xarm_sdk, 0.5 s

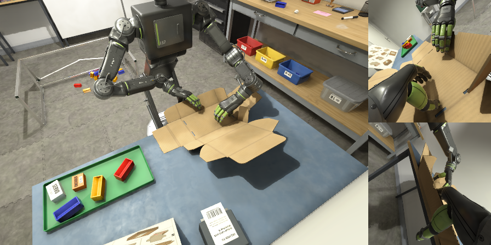R 373 -40 10, 53 3 -85, 55 75 37, 96, tips 15 -12 123, 21 106 124, 4 106 125, -12 107 122, -28 104 102. L 521 79 22, -1 -11 -99, 14 98 -11, 60, tips 16 -9 124, 21 -84 125, 4 -84 125, -12 -84 122, -28 -87 109. Base. Camera 1060 -405 760, -61 29 -74, 47 88 -4
right.set_servo_cartesian([373.4, -40.0, 10.1, 156.3, 22.4, 134.5])
right.set_gripper_position(850)
right.move_thumb(15.0, -12.3, 122.7)
right.move_index(20.8, 106.0, 123.8)
right.move_middle(4.2, 106.1, 125.0)
right.move_ring(-12.2, 106.7, 121.7)
right.move_little(-28.1, 104.4, 102.2)
left.set_servo_cartesian([521.5, 79.0, 21.7, -173.4, 0.2, 172.0])
left.set_gripper_position(535)
left.move_thumb(16.4, -8.8, 124.4)
left.move_index(21.0, -84.2, 125.4)
left.move_middle(4.0, -84.2, 125.2)
left.move_ring(-12.2, -84.5, 121.5)
left.move_little(-27.7, -87.2, 109.1)
base.move(0.0, 0.0, 0.0)

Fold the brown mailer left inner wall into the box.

right.set_servo_cartesian([380.8, -41.5, 15.5, 161.1, 17.6, 137.6])
right.set_gripper_position(847)
right.move_thumb(14.9, -12.4, 122.6)
right.move_index(20.7, 105.8, 123.8)
right.move_middle(3.8, 105.6, 125.0)
right.move_ring(-12.2, 106.6, 121.8)
right.move_little(-28.2, 104.3, 102.2)
left.set_servo_cartesian([520.3, 80.0, 11.2, -172.3, -0.1, 171.8])
left.set_gripper_position(524)
left.move_thumb(10.0, -10.0, 124.4)
left.move_index(20.9, -84.6, 125.3)
left.move_middle(4.7, -84.2, 125.2)
left.move_ring(-12.2, -84.3, 121.5)
left.move_little(-27.8, -87.2, 109.0)
base.move(0.1, 0.0, 0.0)
